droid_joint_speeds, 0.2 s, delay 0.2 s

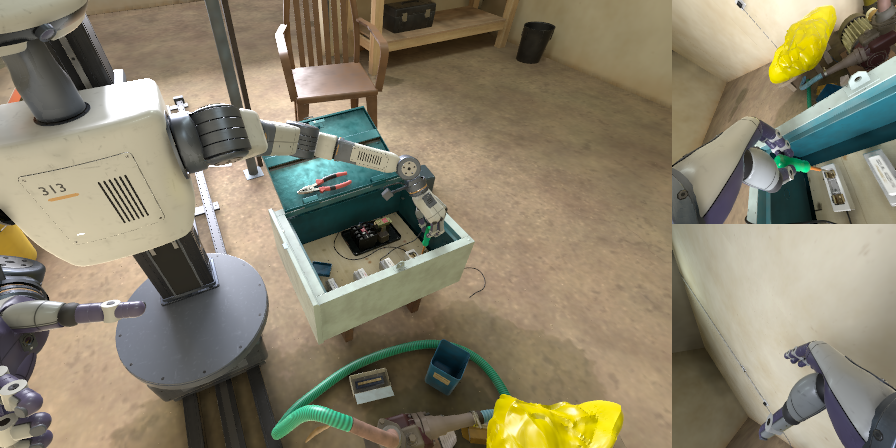R joints 133 21 -128 133 -8 -80 -154, 498 53 922, 46 89 1, 80 -43 41, 96, tips 15 -12 123, 21 106 124, 4 106 125, -13 107 122, -28 104 102. L joints -50 36 58 73 91 -46 -61, 131 750 399, 1 14 -99, -97 -24 -4, 11, tips 15 -33 124, 23 -56 125, 6 -61 126, -10 -41 61, -21 -40 55. Torso joints 350. Base. Camera 702 199 1200, -65 27 -71, 41 91 -2

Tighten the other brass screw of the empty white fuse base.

[0.00, 0.00, 0.00, 0.01, 0.00, 0.00, 0.00, 0.00, 0.000, 0.000, 0.000, 0.000, 0.000, 0.000, 0.000, 0.000, 0.000, 0.000, 0.000, 0.000, 0.000, 0.000, 0.000, 0.20, 0.29, -0.06, -0.60, 0.22, -0.67, -1.02, 1.00, 0.000, 0.000, 0.000, 0.000, 0.000, 0.000, 0.000, 0.000, 0.000, 0.000, 0.000, 0.000, 0.000, 0.000, 0.000, 0.000, 0.000, 0.000, 0.00]
